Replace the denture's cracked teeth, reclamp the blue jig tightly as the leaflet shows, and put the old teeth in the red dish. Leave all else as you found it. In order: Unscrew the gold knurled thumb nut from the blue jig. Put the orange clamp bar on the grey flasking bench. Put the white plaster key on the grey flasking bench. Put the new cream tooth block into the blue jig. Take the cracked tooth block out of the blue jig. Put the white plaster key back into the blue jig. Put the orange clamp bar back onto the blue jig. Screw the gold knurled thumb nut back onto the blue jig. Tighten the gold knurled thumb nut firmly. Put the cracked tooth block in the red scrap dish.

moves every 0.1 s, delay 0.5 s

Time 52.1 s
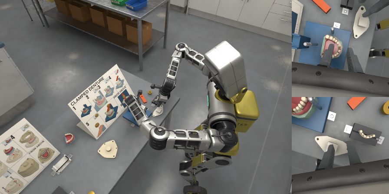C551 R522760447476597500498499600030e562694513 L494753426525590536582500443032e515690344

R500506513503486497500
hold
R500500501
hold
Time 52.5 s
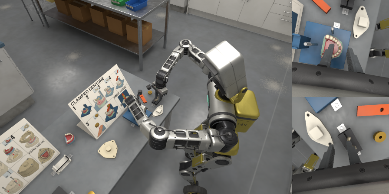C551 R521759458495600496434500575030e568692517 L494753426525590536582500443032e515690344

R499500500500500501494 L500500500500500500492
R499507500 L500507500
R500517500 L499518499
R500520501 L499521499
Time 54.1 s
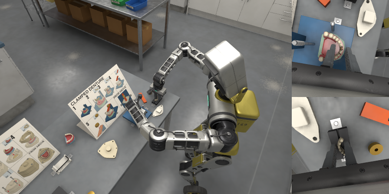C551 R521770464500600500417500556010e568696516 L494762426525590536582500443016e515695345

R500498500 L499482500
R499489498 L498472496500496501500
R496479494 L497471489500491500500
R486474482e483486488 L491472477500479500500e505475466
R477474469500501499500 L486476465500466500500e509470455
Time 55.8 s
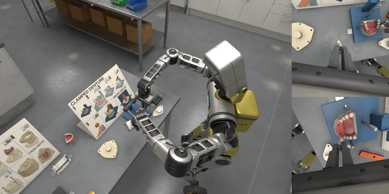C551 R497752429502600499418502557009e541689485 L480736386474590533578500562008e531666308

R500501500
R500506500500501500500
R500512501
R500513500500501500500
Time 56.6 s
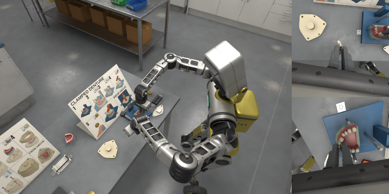C551 R494758425501600499419502558009e539693481 L478733379470591530570500571008e534667304

hold
R500501500500500500512
hold
hold
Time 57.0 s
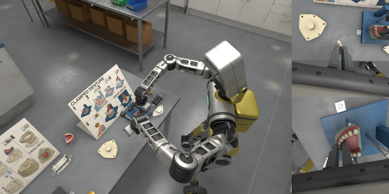C551 R494763425501600499419502559009e539695480 L478733379470591530570500571008e533667304

hold
hold
hold
R500498500
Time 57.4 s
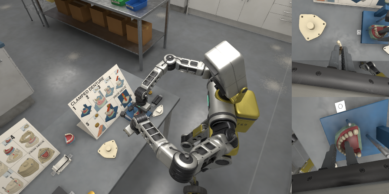C551 R494763425501600499419501559021e539695480 L478734379470591530570500571008e533667304

R500490500
R502480501499503501535
R510477504497517503500
R520480507495533506500
R525489510494543509500e519486533
R528498512495546511500e520490531
R528505513497546511500
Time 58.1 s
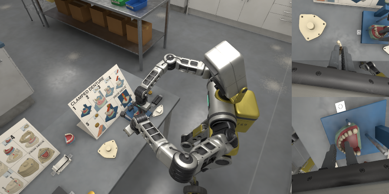C551 R494760425501600499419501559024e539695481 L478734379470591530570500571008e533667304

R528507513498546511500e511513516
R528508514500546511500e505520508
R528510515503547511500
R524512513504538509500
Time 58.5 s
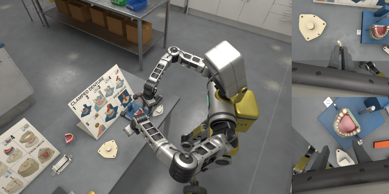C551 R502753429488599494459500591056e544689492 L478733379470591530570500571008e534667304

R519516509503525506500
R512513506502513503500
R505506503
hold
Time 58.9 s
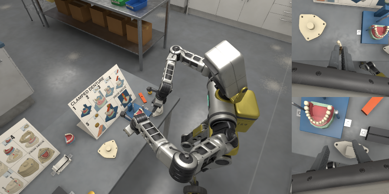C551 R515756436470595508527500596056e550692500 L478733379470591530570500571008e533666304

hold
R500502500500500499494
R500510500500501499500
R501518500
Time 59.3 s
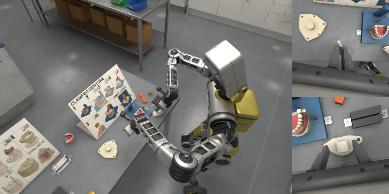C551 R522761439467592522556500583056e548697498 L478734379470591530570500571008e533666304

R500519500
R500514500
R500508500
R500504500
hold
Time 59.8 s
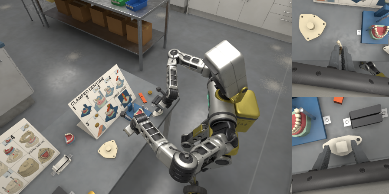C551 R522763439468592522557500582050e548698497 L478733379470591530570500571008e533666304

hold
R500500500500500500460
R500500500500500500460
R500500500500500500460
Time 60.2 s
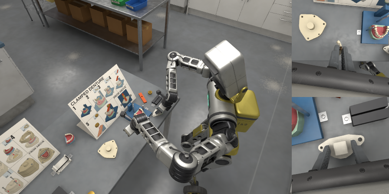C551 R522770439468592522557500582050e548702497 L478733379470591530570500571008e533666304

R500500500500500500490
R500500500500500500490
R500500500500500500490
hold
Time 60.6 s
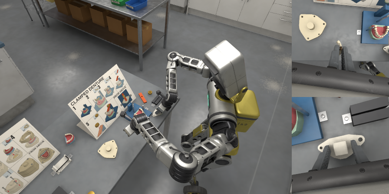C551 R522770439468592522557500582045e548702497 L478733379470591530570500571008e533666304

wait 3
R498488499
R494476496
R482469489e492481491
R470468483e487480483
R462470481e487483479
R457475483e488488479
R454478488e490490480
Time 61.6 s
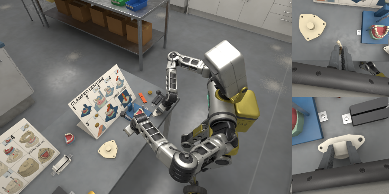C551 R522768439468592522557500582031e547701497 L478734379470591530570500571008e533666304

R454481493e492490482
R464492497
R477502499
R489505500
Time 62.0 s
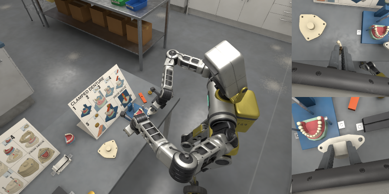C551 R510755433469592523557499582031e543694490 L478734379470591530570500571008e533666304

hold
hold
R500500501
R500501501
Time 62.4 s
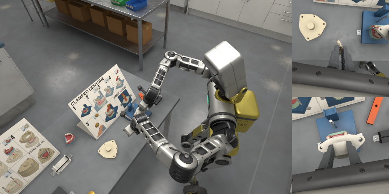C551 R492748429469592523557499582031e539690482 L478734379470591530570500571008e534667304

R500504500
R501507500
R501509500
R500509500
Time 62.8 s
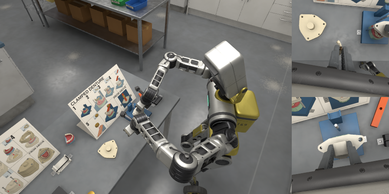C551 R489749429468592522557500582031e539691480 L478733379470591530570500571008e534667304

R500509500
R500509500
R500508500
R500506500
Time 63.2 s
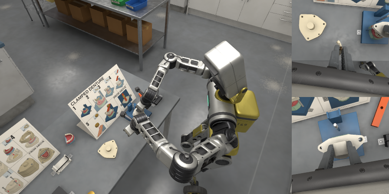C551 R489751429468592522557500582031e539692481 L478734379470591530570500571008e534667304

hold
hold
R500502500499500499516
hold
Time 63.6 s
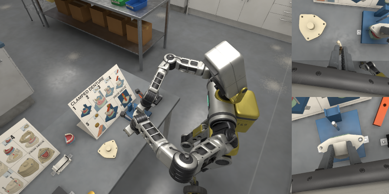C551 R489756429469592522557500582031e539694480 L478734379470591530570500571008e534667304

hold
hold
hold
hold
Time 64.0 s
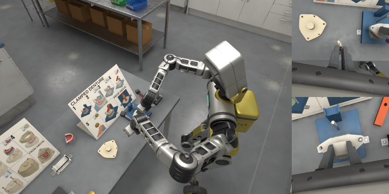C551 R489756429468592522557500582032e538695480 L478733379470591530570500571008e534667304

R500499500
R500491500
R501481502500500500503
R505478514500504501500
R509483529501509501500
R511496540501514501500
R512509547501517500500
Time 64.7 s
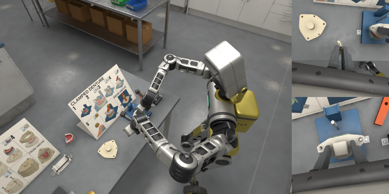C551 R489756429469593522557500582047e539695481 L478733379470591530570500571008e534667304

R509518550501519500500
R505520550501519501500
R501521548501518501500
R498521545501517500500e511507514
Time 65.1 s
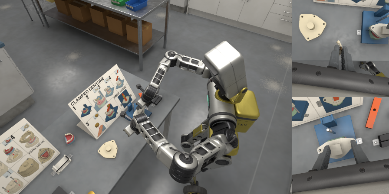C551 R491748435469592524562500578050e541691486 L478733379470591530570500571008e534667304

R498521533501511500500
R498519519501505500500
R499512508
hold
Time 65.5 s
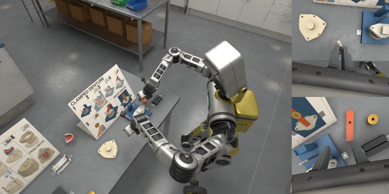C551 R494754457476591533581500558050e548694498 L478733379470591530570500571008e534667304

R500500500
hold
R500501500500500500494
R499509499
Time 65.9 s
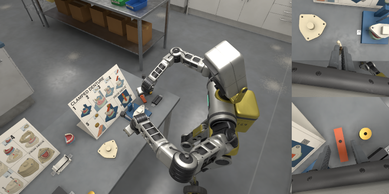C551 R494764471482591537590500543050e551698502 L478733379470591530570500571008e533666304

R499517498500499501500
R500518498
R500514499
R500508500
R500504501
